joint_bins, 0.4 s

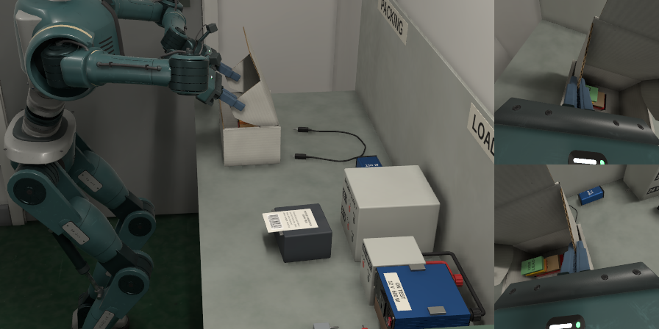R joints 95 26 -110 128 -150 92 114, 467 -73 179, 81 -4 -58, -7 -100 -3, 3. L joints 66 41 -84 133 -165 94 89, 469 128 176, 82 4 -57, 6 -100 2, 3. Torso joints 357. Base. Camera 343 -1815 1013, 7 86 -50, 100 -8 0

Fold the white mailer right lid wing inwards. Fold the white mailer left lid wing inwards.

127 126 128 127 127 131 129 10 133 129 121 128 128 126 133 11 128 128 128 128
